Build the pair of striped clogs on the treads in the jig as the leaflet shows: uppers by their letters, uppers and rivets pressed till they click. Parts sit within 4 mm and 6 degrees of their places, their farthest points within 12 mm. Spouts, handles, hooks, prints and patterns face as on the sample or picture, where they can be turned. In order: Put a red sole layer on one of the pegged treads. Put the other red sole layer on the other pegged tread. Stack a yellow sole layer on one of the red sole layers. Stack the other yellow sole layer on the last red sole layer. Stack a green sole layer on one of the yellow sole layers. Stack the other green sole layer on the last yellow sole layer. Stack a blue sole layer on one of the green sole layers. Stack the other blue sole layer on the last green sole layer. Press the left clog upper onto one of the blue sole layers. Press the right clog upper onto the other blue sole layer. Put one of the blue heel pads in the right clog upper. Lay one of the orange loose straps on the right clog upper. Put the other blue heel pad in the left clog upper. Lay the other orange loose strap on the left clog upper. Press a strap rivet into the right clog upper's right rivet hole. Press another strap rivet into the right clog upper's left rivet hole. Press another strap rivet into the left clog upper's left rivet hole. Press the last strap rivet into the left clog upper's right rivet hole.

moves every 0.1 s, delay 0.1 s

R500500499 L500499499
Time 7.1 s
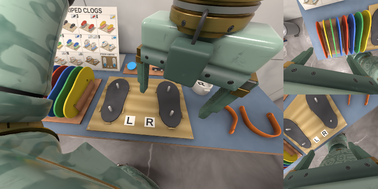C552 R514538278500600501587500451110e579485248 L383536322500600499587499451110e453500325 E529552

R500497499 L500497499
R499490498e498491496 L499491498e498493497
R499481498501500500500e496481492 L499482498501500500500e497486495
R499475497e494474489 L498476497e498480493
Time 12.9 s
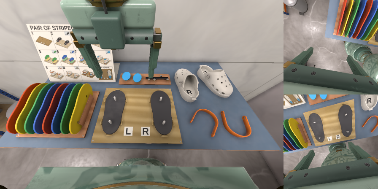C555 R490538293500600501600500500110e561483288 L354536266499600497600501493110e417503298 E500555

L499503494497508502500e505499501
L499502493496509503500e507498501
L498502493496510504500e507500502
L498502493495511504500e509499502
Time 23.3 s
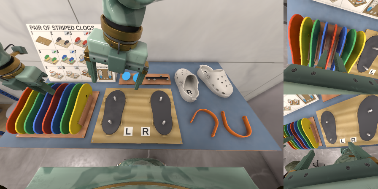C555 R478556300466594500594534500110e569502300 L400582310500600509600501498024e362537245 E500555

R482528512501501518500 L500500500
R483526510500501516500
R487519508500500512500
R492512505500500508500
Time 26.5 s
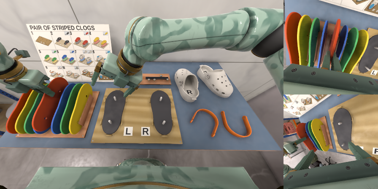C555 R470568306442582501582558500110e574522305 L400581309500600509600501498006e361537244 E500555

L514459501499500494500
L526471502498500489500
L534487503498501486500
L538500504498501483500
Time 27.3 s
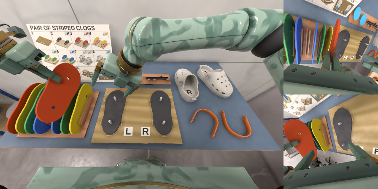C555 R470569306442582501582558500110e574522306 L425566311537593505593463497006e364538254 E500555

L538506503498501482500
L538506503499501482500
L538506503499500482500
L538505503499500482500
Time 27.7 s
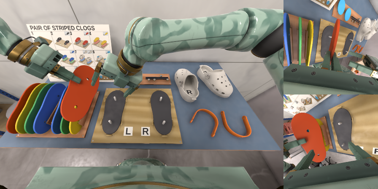C555 R470569306442582501582558500110e574522305 L440568313557582502582443498006e365541257 E500555

L537505504499501483500
L536505503499501484500
L528504502499500487500
L519503501499500491500
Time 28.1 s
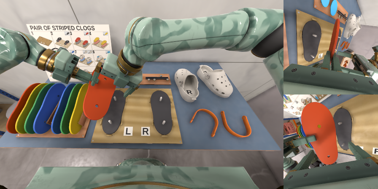C555 R470569306442582501582558500110e574522305 L456570314576565499565424499006e368548261 E500555

L509501501500500495500
hold
hold
L500500499
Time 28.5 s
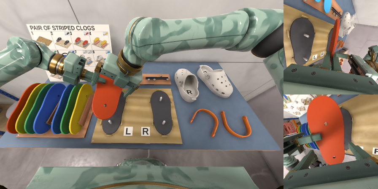C555 R470569306442582501582558500110e574522305 L461571315582558499558418499006e369551263 E500555

hold
hold
R498504501
R495508503500501501500
R493511503
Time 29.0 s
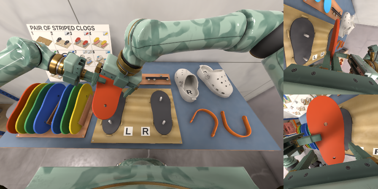C555 R469571307442581501581558499110e573523306 L461571315582558499558418499006e369551262 E500555

R492513502501500502500
R493510501
R496506501
R498503500
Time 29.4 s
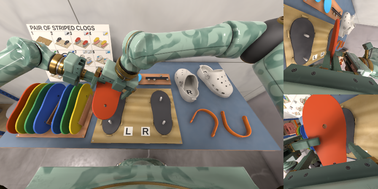C555 R466575308440580502580560500110e571527307 L461571315582558499558418499006e369551262 E500555

hold
hold
R500499499500500500487
hold
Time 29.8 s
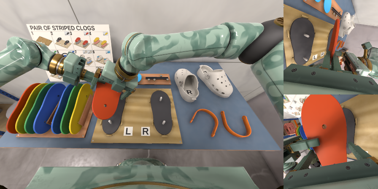C555 R466575307440580502580560500101e570527307 L461571315582558499558418499006e369551262 E500555

hold
hold
hold
hold
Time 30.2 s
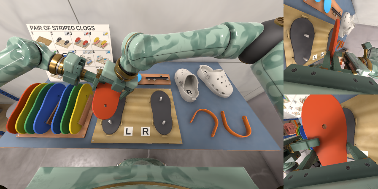C555 R466575307440580502580560500099e570527307 L461571315582558499558418499006e369551262 E500555

L500499499500500500518
hold
hold
hold
L500499500
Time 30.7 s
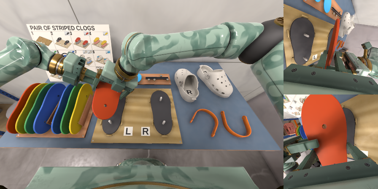C555 R466575307440580502580560500099e570527307 L461571315582558499558418499024e369551262 E500555

L494496500
L487491500
L474485499500500501500
R500500499500500499500 L462484499500500504500
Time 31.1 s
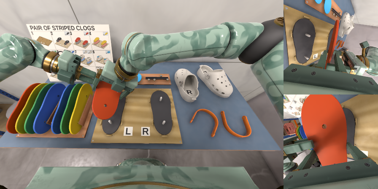C555 R466575307440580502580560500099e570527307 L455567315581558499558419499024e367548259 E500555

R499504499500500496500 L455494498501500509500
R498509498500500491500 L450505497502500514500
R497514496500500486500 L448511496502499516500
R496517495500500484500 L447512496501499517500
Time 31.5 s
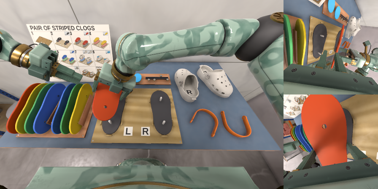C555 R465578307449586502586551499099e566525307 L436567314572570501570429498024e364543252 E500555

R496518495500500483500 L447512496501499518500
R497518495500500482500 L447512497502499518500
R497517495500500482500 L447512497502500518500
R497518495500499482500 L447511496501500518500
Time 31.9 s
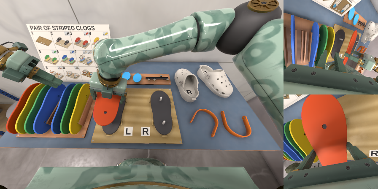C555 R464587305473596501596527499099e551520306 L413572313551586504586449497024e362538244 E500555

R498523496500499484500 L447511497501499518500
R499526497500500486500 L446511497502499518500
R500524498500500490500 L446511496502499518500
R501518499501500494500 L447510496502499518500
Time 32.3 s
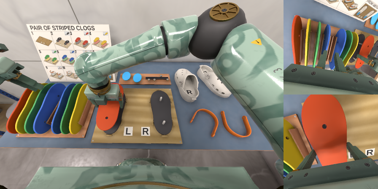C555 R463598304498600500600502500099e533522302 L387578311524597507597476497024e361534237 E500555

R501510500 L449509497501499517500
L454508497501499515500
L465506497501500512500
L478504498501500508500
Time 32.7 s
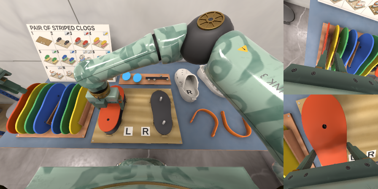C555 R463601304500600501600500500099e531523302 L369581310505600509600495498024e360533234 E500555

R501499499 L490502499
L497500500
L500500500500500501500
hold
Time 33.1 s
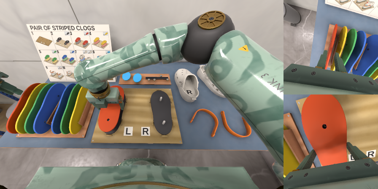C555 R463601304500600501600500500099e531523302 L364582310500600509600500498024e360532233 E500555

hold
R500504500 L501506499
R500509501500501500500 L501513499
R500510501 L500520500
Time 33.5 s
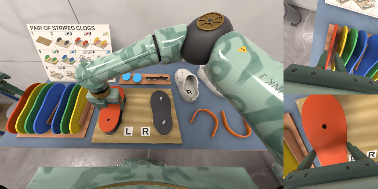C555 R463603304500600501600500499099e531525302 L365585310499600509600501498024e360532233 E500555

R501509500 L500523500
R501511499 L501520499
R500512499 L501514499500500500483
R500512500 L500507500
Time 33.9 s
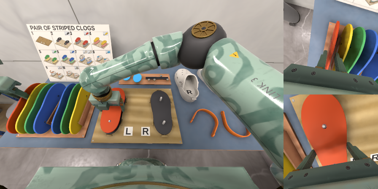C555 R463608304500600501600500499099e530528302 L365594310500600509600501498018e360533233 E500555

R500511500500500500511
R500506500
hold
hold
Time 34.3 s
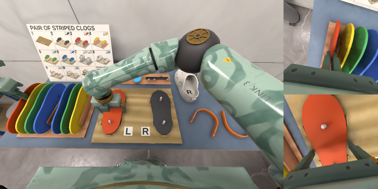C555 R463611304500600501600500499110e530530302 L365594310500600509600501498006e360533234 E500555

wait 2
L500499499
R501493500 L500492500
R501484500 L500482500
R501470500500500502500 L501467500
R502460500500500505500 L501456499
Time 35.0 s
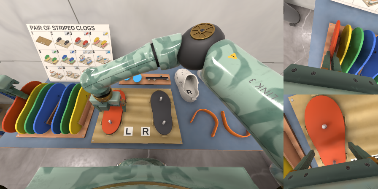C555 R463606304500600501600500499110e530528302 L365588310500600509600500498006e360533233 E500555

R504461500500500510500 L501450499
R506466501500500514500 L504450500500500499500
R507469502500499516500 L518459501499500495500
R507471501500499517500 L533471502499500491500
